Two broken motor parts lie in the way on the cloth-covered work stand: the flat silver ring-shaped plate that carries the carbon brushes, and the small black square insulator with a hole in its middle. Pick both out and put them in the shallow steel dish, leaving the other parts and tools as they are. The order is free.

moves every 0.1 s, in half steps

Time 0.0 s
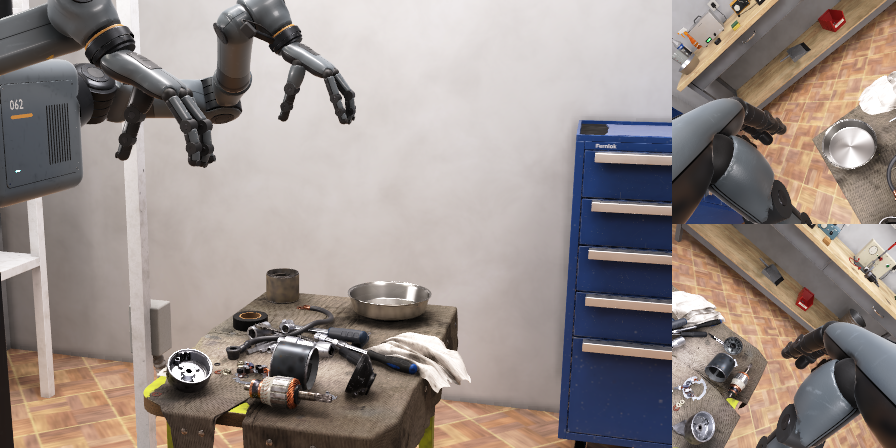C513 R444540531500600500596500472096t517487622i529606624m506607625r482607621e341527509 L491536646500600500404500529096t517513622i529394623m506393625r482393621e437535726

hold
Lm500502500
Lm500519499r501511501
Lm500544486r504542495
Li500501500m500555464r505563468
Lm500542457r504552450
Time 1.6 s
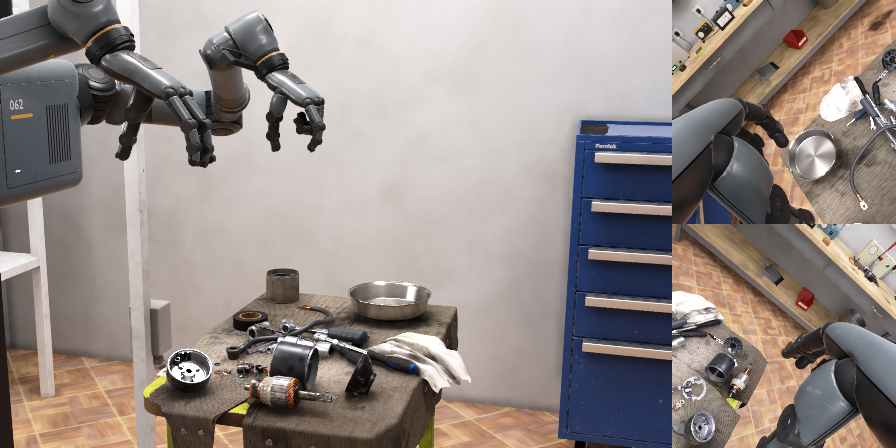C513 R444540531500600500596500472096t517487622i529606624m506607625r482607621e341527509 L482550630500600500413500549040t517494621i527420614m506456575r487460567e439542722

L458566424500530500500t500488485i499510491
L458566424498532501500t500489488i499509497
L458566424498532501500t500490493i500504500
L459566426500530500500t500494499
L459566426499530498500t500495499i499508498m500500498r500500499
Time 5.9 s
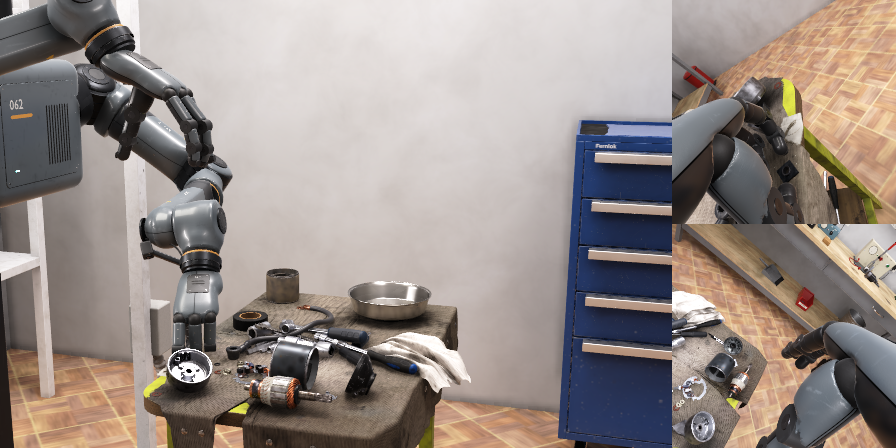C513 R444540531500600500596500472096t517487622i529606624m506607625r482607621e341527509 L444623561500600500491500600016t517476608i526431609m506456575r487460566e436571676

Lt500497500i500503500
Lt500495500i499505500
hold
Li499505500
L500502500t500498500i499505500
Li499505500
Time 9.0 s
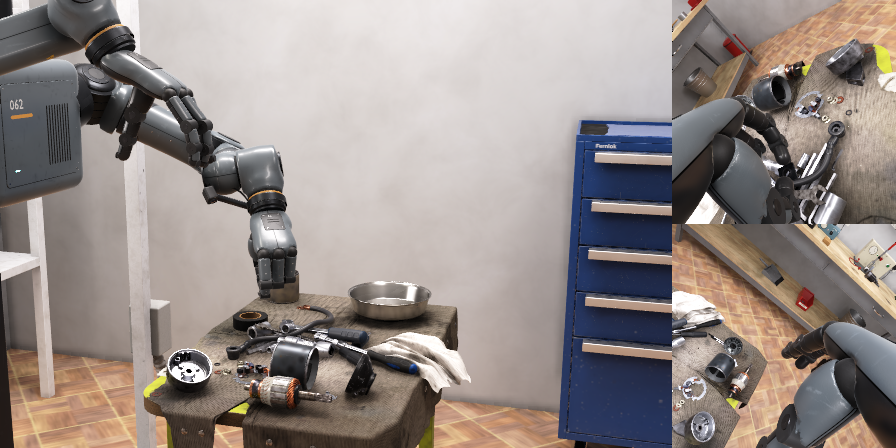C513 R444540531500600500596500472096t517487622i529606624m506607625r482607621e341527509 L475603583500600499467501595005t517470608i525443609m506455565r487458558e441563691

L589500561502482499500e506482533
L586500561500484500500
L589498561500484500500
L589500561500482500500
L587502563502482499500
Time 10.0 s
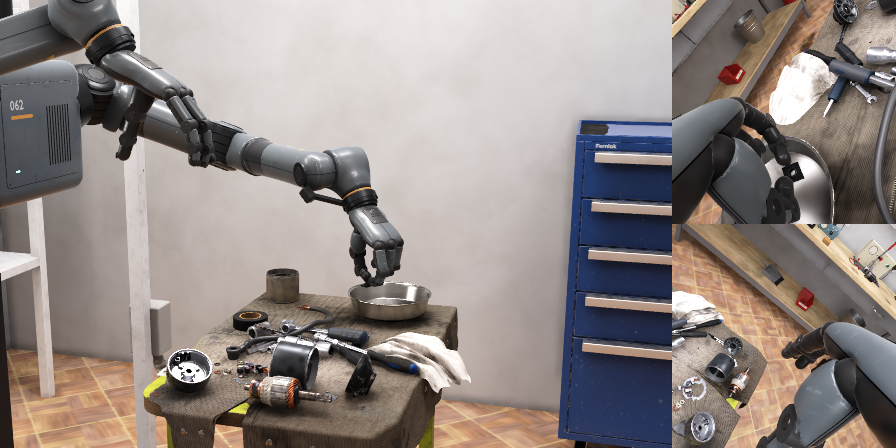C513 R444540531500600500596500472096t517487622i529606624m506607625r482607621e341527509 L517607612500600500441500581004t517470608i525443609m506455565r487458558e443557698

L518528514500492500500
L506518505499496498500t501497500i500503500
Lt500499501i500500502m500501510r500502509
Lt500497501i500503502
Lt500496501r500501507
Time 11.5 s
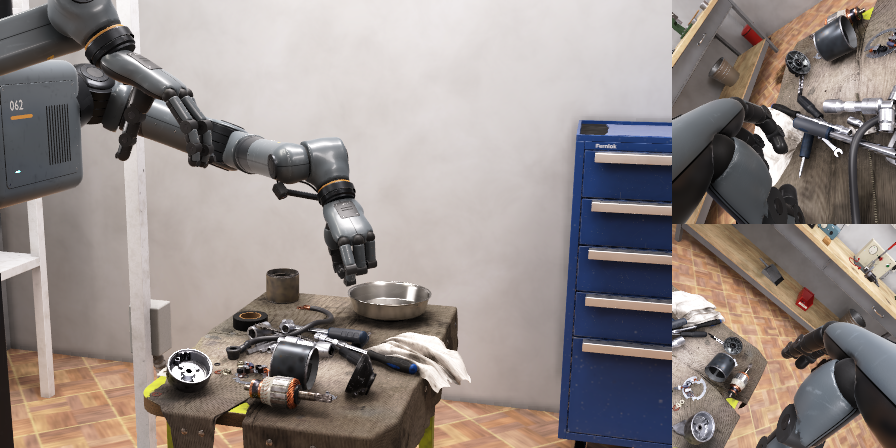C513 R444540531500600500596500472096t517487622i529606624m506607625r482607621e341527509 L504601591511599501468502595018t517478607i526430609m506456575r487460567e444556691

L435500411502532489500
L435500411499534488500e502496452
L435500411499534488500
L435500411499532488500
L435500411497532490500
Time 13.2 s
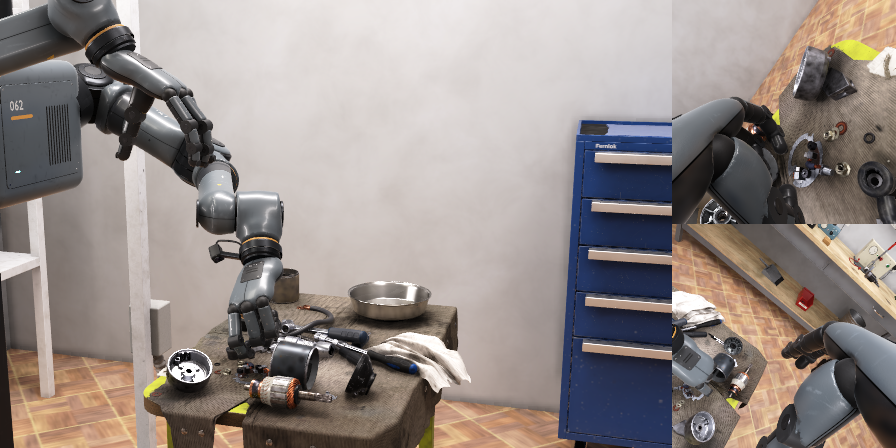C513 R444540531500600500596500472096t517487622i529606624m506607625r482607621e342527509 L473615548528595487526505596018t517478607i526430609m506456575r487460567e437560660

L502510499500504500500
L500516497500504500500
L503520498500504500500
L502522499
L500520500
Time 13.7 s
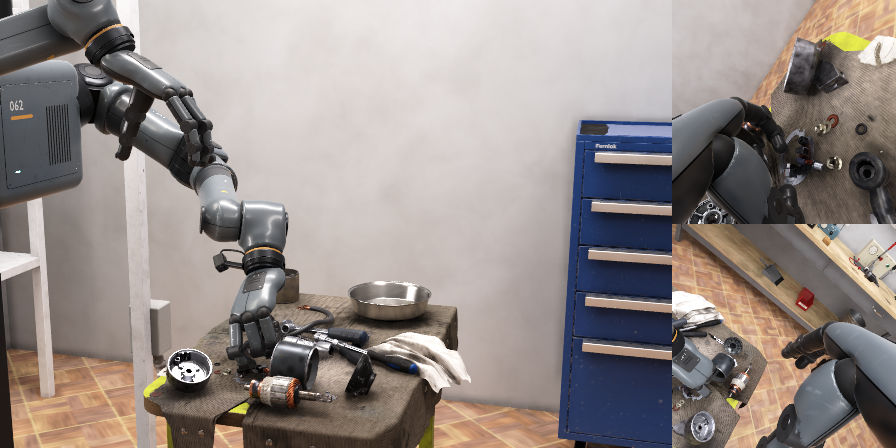C513 R444540531500600500596500472096t517487622i529606624m506607625r482607621e341527509 L474619547528595486529505596018t517478607i526430609m506456575r487460567e436561657

L500518500
L500514500
L500510500
L500508500
hold
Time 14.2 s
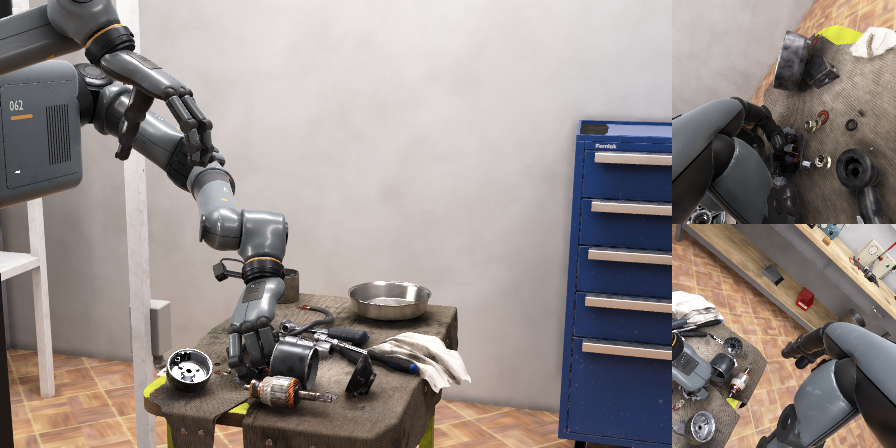C513 R444540531500600500596500472096t517487622i529606624m506607625r482607621e341527509 L474623547528595486529506596018t517478607i526430608m506456575r487460567e435562656

hold
hold
Lt500496501i500503501
L501502502i500504501
Lt500496500
Lt500497500i499505500
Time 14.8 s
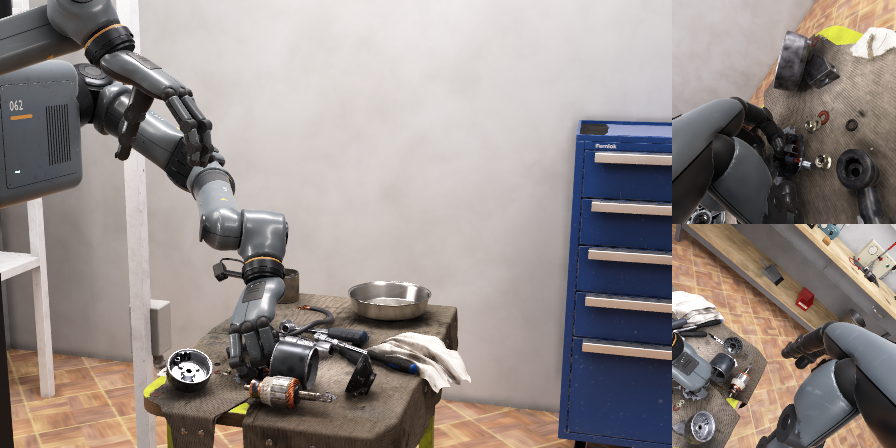C513 R444540531500600500596500472096t517487622i529606624m506607625r482607621e341527509 L474622547527595486529506596013t517474608i526434609m506456575r487460567e435562656

Li499505500
Lt500498500
L500502500t500498500i499504501
Lt500497500i499504500
Lt500497500i499505500
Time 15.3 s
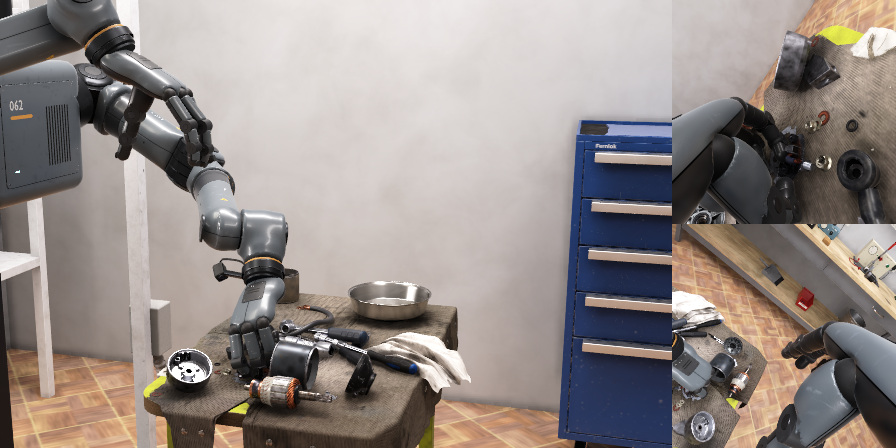C513 R444540531500600500596500472096t517487622i529606624m506607625r482607621e341527509 L474622547527595486529506596006t517470608i525440609m506456575r487460567e435562656

Lt500497500i499505500
Lt500500499i500501500
L501502502t501498498i500502498m500500499r500500498
Lt501495497i500504497m500500497r500500497
Lt501496498i500503498
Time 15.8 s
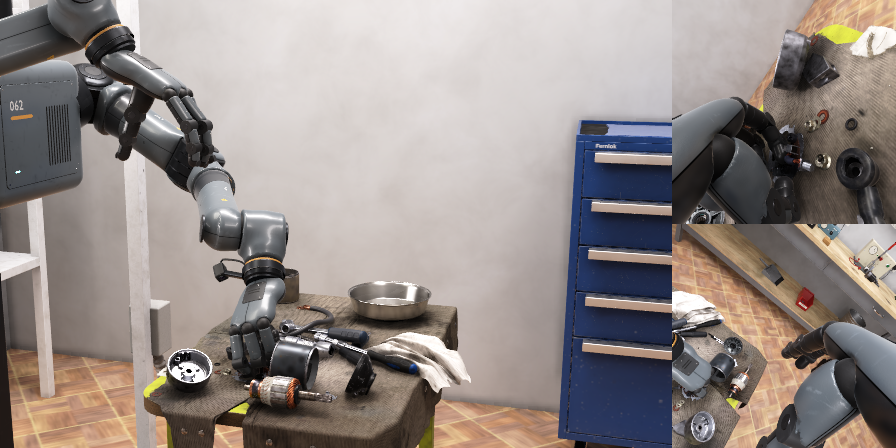C513 R444540531500600500596500472096t517487622i529606624m506607625r482607621e341527509 L474623547528595486529505596004t517470607i525442608m506456573r487460565e435562656

Lt501497499i500502500m500500497r500500497
Lm500500497r500500497
Lm500500497r500500497
L500502500m500500497r500499498
hold
Lr500499499
Lt501496499m500500499
Li500503499m500500498r500499498
Lt501495499r500499498
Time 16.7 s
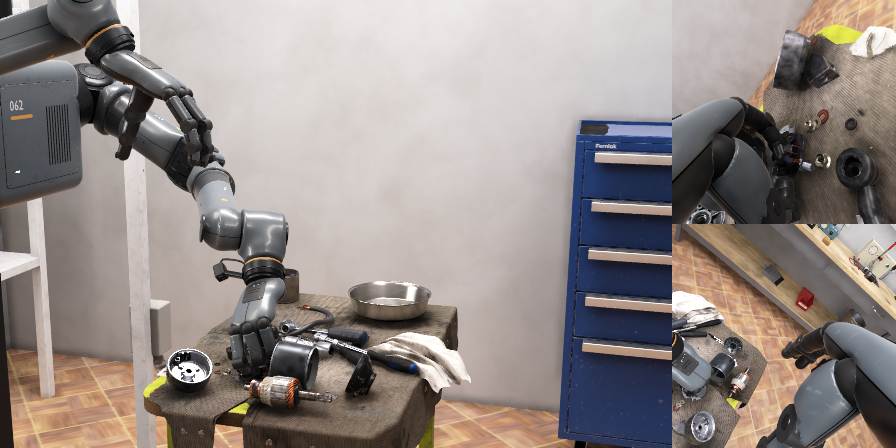C513 R444540531500600500596500472096t517487622i529606624m506607625r482607621e341527509 L474623547528595486529505596004t517470607i525442608m506456566r487458559e435562656

Lt501495498i500504498m500499498r500499498
Lt501494498i500505498m500499498r500499498
L500500500m500499498
L500490500t501493498
L500476500500498500500t501494498i500504499
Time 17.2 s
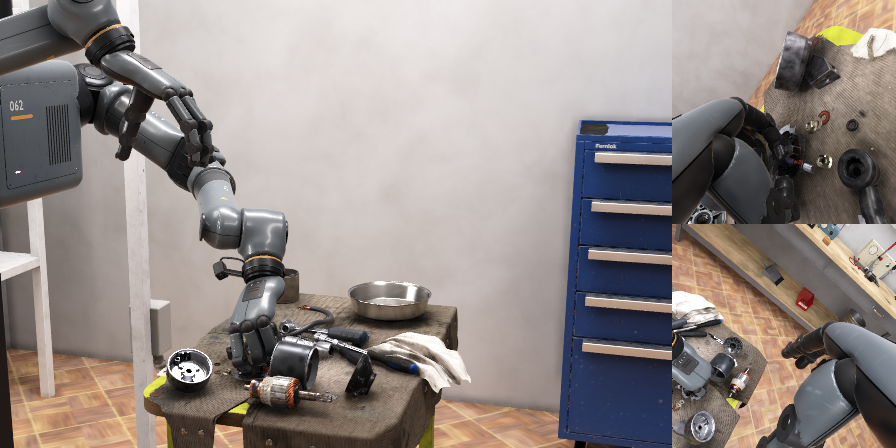C513 R444540531500600500596500472096t517487622i529606624m506607625r482607621e341527509 L474621547528595486529505596004t517469608i525443608m506455564r486457557e435562657

L500462500500496500500t501496499i500502500
L501450502500494500500m500501502r500501501
L505436506500490500500t501497498r500501502
L511430515500484500500t501497499i500503499m500501503
L523434532500476500500r500501502
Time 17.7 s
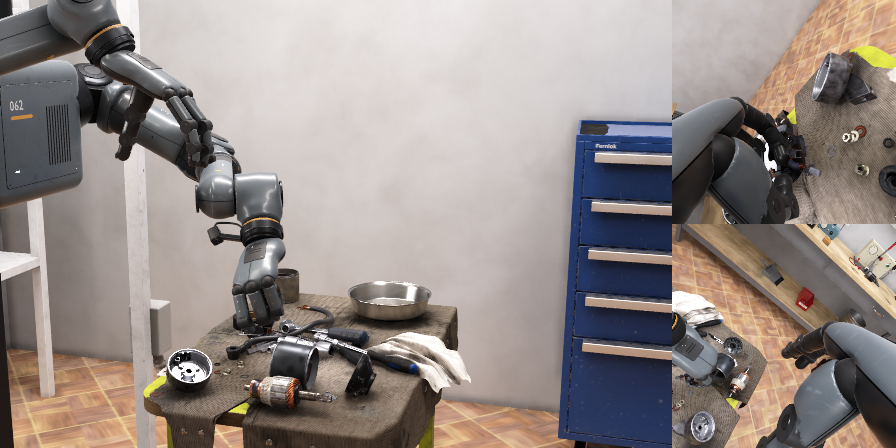C513 R444540531500600500596500472096t517487622i529606624m506607625r482607621e341527509 L476606549529595489519505598001t517467607i525443609m506456566r487458559e439559661

L535448549500468500500i500504498
L543470560500466500500t501497499
L546488563500466500500i500505497m500500499r500500499
L548498566500464500500t501496499m500499498r500499498
L548500566500464500500i500506496
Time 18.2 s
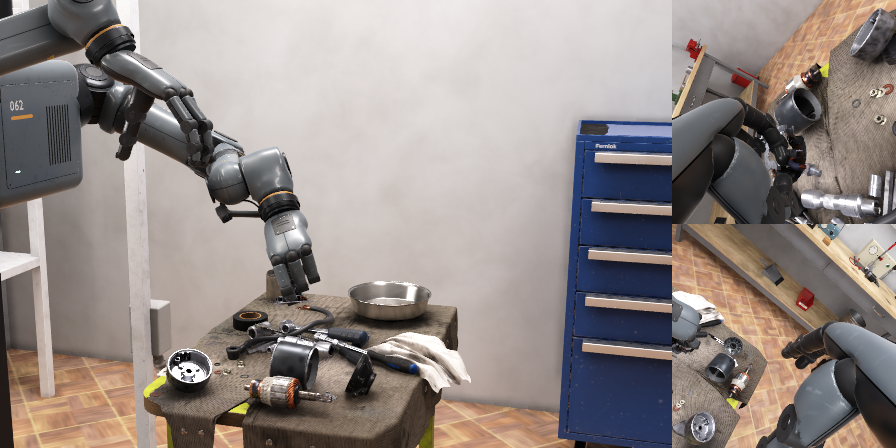C513 R444540531500600500596500472096t517487622i529606624m506607625r482607621e342527509 L488600566531595499486506599001t517467607i525443609m506456566r487458558e442560675

L548502566500466500500m500499498r500499498e503506542
L548502566502466499500t501495498i500507496
L548500566502464499500
L548500566500464500500
L548500566500466500500
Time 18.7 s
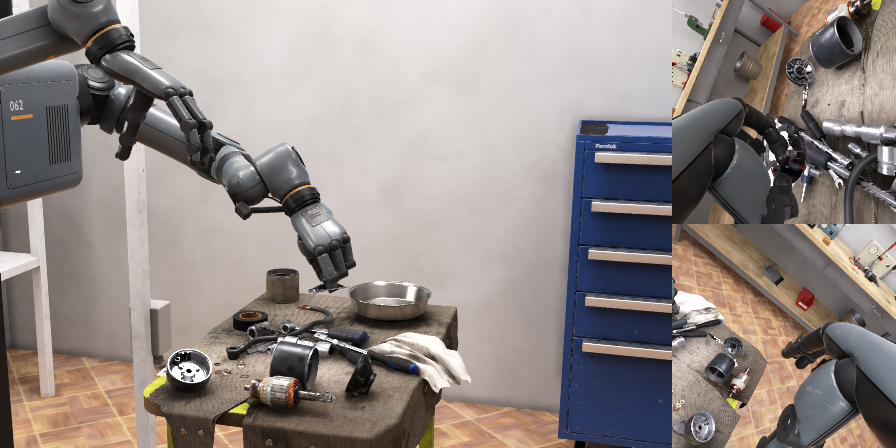C513 R444540531500600500596500472096t517487622i529606624m506607625r482607621e341527509 L501600585530595509455506589001t517467607i525444609m506455564r486457557e442562685

L548500566500466500500
L548500566502466499500
L548500566502464499500
L548500566502464499500
L545500566500466500500e502494516
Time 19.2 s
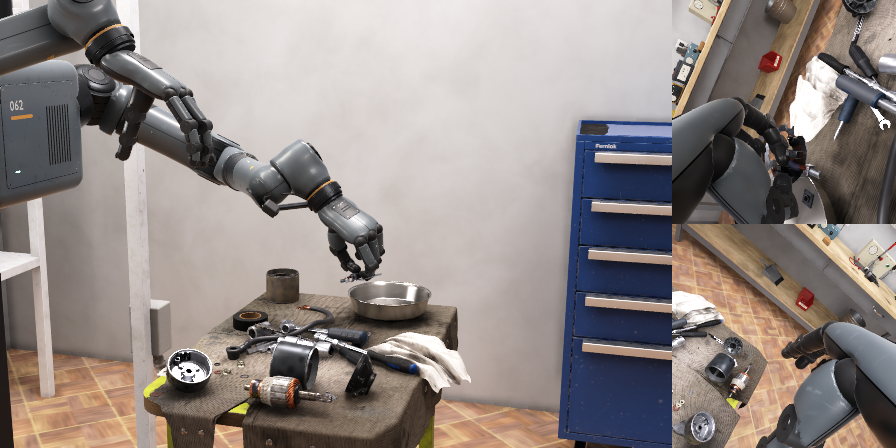C513 R444540531500600500596500472096t517487622i529606624m506607625r482607621e341527509 L513600601526595517431506572001t517467607i525444609m506455564r486457557e441564690

L544502564501466502500
L545506562500464500500
L540516555502464499500
L533524545502468499500
L525528534500472500500i499508495m500500499
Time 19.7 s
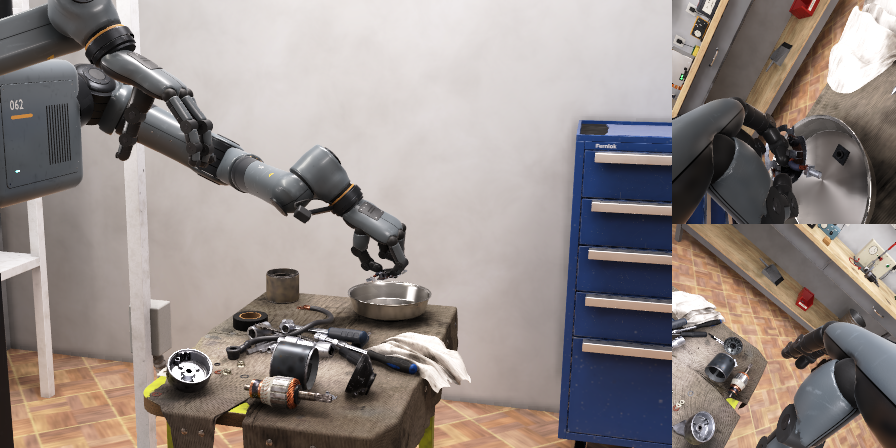C513 R444540531500600500596500472096t517487622i529606624m506607625r482607621e341527509 L524604618518595525410505544001t517467607i525444609m506455564r486457557e441564691

L515528524500476500500
L508524514502484499500t502495499
L505518506502490499500
hold
hold
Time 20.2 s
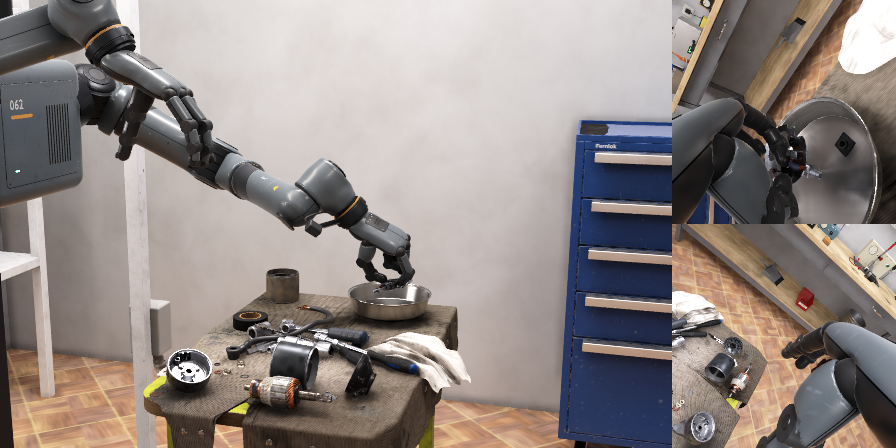C513 R444540531500600500596500472096t517487622i529606624m506607625r482607621e341527509 L526609621515595527406505533001t517467607i525444610m506455563r486457557e440565688

hold
hold
L501506502
L501514502500498500500
L501522502
L501524502
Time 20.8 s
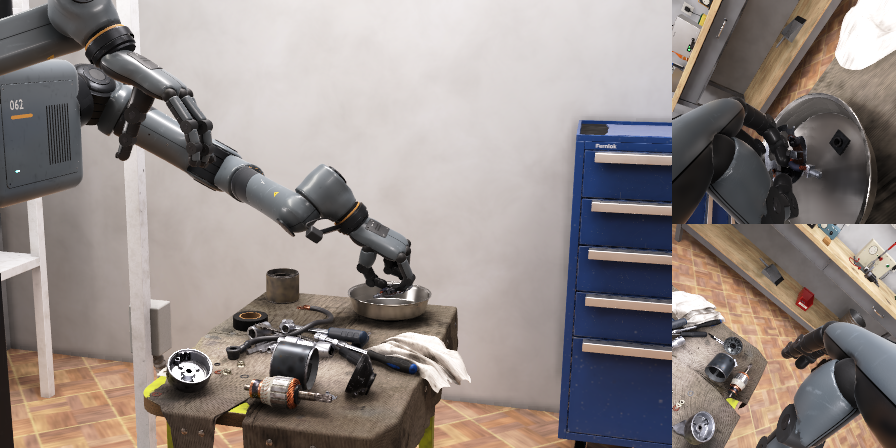C513 R444540531500600500596500472096t517487622i529606624m506607625r482607621e341527509 L526613621515595528406505533001t517467607i525444610m506455563r486457557e440566688

L500526503
L500526500
L500522500
L500518500
L498514501t502498500i500506496
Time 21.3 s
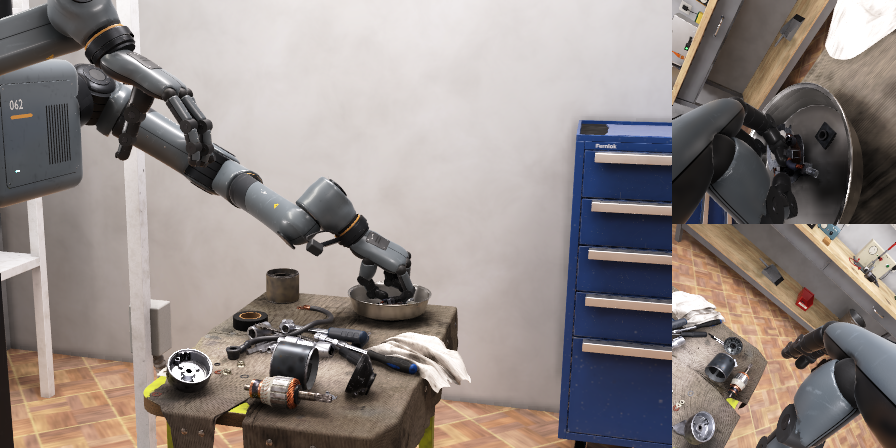C513 R444540531500600500596500472096t517487622i529606624m506607625r482607621e341527509 L526618621515595527406506533000t516466606i525444610m506455563r486457557e439568686

L498510501m500501502r500500501
Lm500501503r500501502
L498508501r500501503
L498506501t502498501m500500502
hold
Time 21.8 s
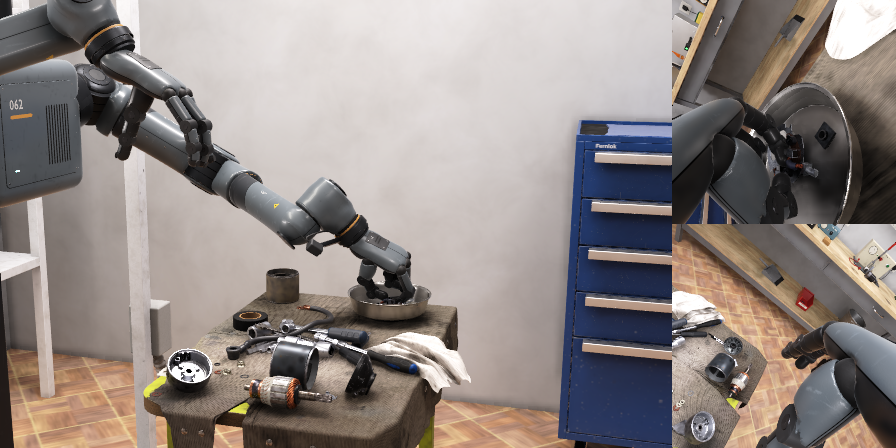C513 R444540531500600500596500472096t517487622i529606624m506607625r482607621e341527509 L526618621515595527406506533000t516466606i525444610m506456566r487458560e439568687

hold
Lt501499500i500504497
L498506501i500501499
L498504501t500501500i500499500
L498502501t500502500i500498500
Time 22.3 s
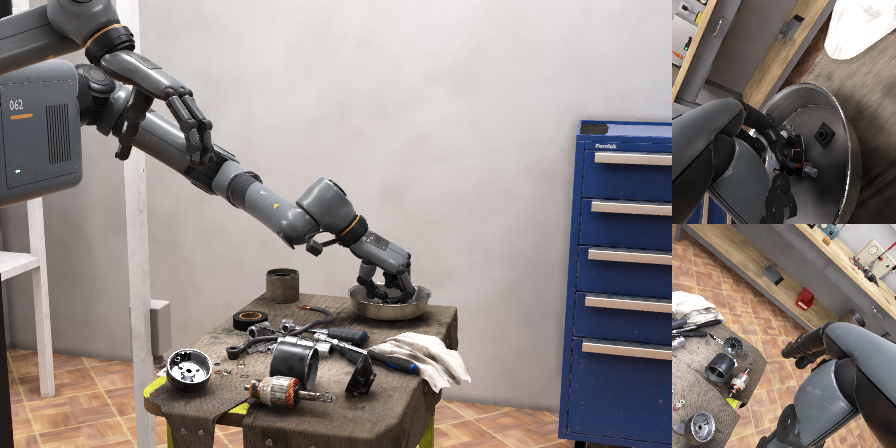C513 R444540531500600500596500472096t517487622i529606624m506607625r482607621e341527509 L526618621515595527406505533001t516466606i525443610m506456567r487458560e439568687

Lt500503500i500498500
L501496502t500503500i500498499
L501488502t501507501i501491499m500500502r500501502
L500478500t501508501i501488499m500501505r500501504
L499464498t501505501m500500505r500501505
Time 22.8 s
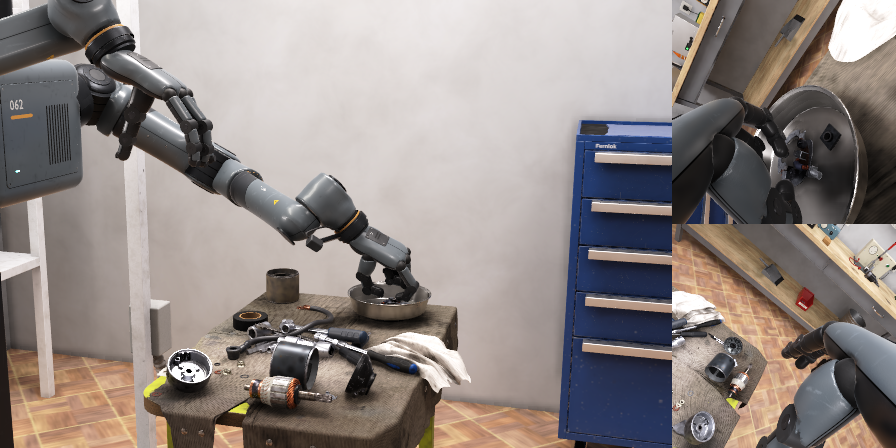C513 R444540531500600500596500472096t517487622i529606624m506607625r482607621e341527509 L526615621515595527406505533014t517475607i526432609m506456570r487459563e439568687

L500450500i500497500m500500505r500500504
L494430505i500501500r500500503
L485414511i500502500m500500502
L475422513498500501500m500500501
L470440517m500500501
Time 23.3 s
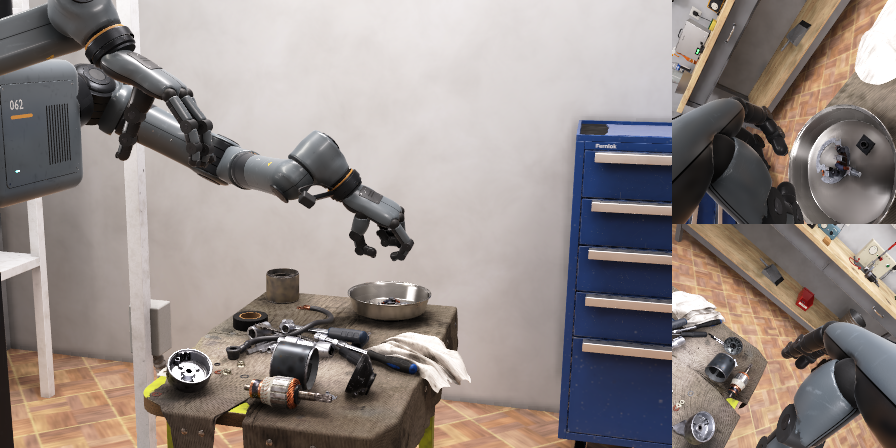C513 R444540531500600500596500472096t517487622i529606624m506607625r482607621e341527509 L522596623515595526406506533015t517475607i526432609m506456574r487460566e441564692

L473462514e503492528
L481476511
L490488507
L497496502
hold
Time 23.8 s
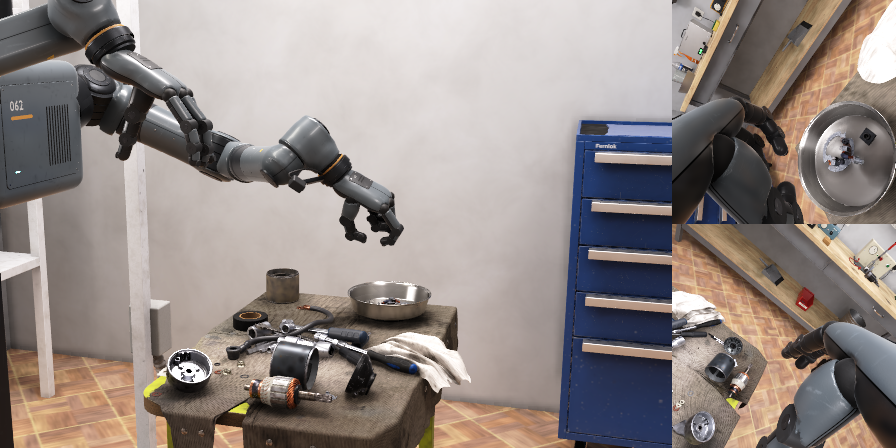C513 R444540531500600500596500472096t517487622i529606624m506607625r482607621e342527509 L519591625515595527406505533015t517475607i526432609m506456575r487460566e441563697

hold
hold
hold
hold
hold
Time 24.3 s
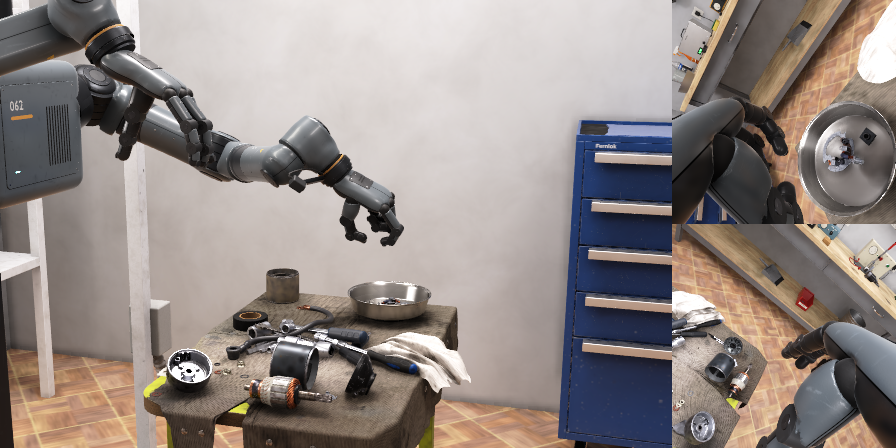C513 R444540531500600500596500472096t517487622i529606624m506607625r482607621e341527509 L519591625515595527406505533015t517475607i526432609m506456575r487460566e441563697

done
